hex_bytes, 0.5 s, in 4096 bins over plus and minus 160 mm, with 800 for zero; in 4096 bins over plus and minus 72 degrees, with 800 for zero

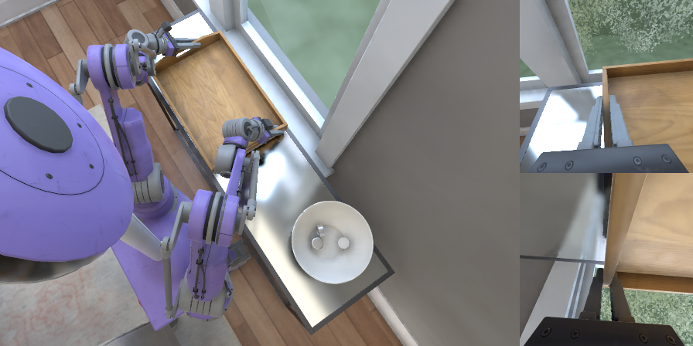R 78 1086 474, 53 77 34, -53 -1 85, 11. L -221 1069 815, 71 55 45, 54 0 -84, 11. Camera 1960, 2 96 28, 100 -2 0

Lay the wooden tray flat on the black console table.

8808CF8C38017FD7F7FFF73173187080B8077F5FFF
